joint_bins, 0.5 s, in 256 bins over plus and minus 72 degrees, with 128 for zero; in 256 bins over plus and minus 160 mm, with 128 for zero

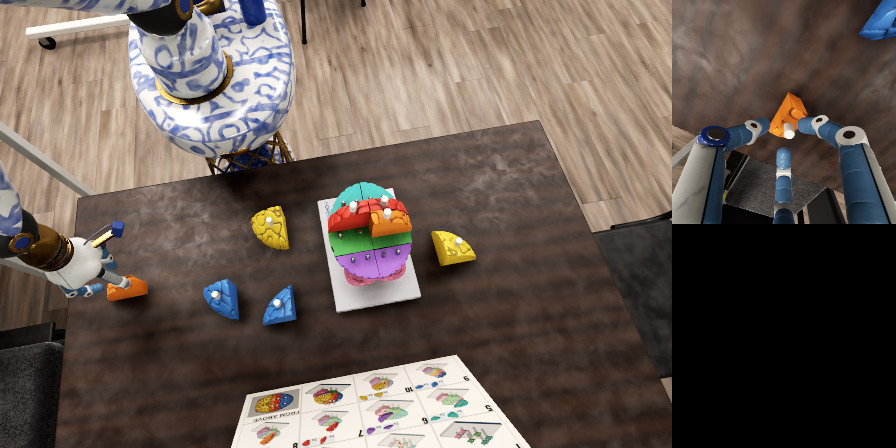R joints 34 41 -6 113 9 26 -40, 395 -263 837, 1 0 -100, 99 -10 1, 37, tips 0 -27 147, 23 13 146, -23 13 146. Torso joints 573. Base. Camera 709 138 1566, -38 8 -92, 27 96 -3

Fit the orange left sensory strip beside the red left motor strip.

133 128 137 127 114 128 102 66 128 128 128 128 128 128 128 128 128 128 128 128 128
